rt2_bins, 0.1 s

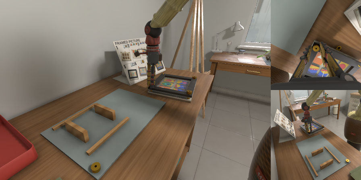R 592 -377 906, -1 0 -100, 27 -96 -1, 32. Base. Camera 490 336 1218, 24 -86 -44, -97 -26 -1

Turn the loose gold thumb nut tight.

0 128 128 128 128 128 172 192 128 128 128
